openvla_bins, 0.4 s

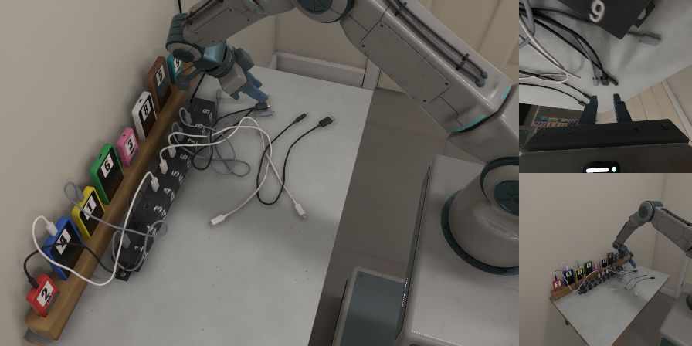R -3 -177 1149, 57 32 75, -31 -77 56, 29. Base. Camera 891, -1 -58 -81

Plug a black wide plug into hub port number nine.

127 132 131 144 127 128 67 128 128 128
